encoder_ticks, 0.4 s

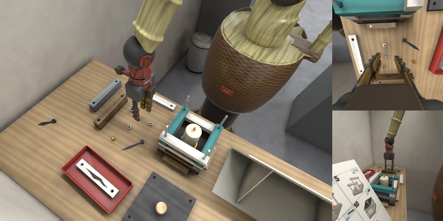R joints 23 22 41 90 1 26 -119, 524 -203 83, 1 0 -100, 99 10 1, 44. Torso joints 361. Base. Camera 813 66 695, -48 -27 -83, -60 80 8
2305,2303,2510,3073,2056,2348,693,44,361,0,0,2048

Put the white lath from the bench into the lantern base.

2381,2208,2567,3204,2051,2262,600,44,361,0,0,2048
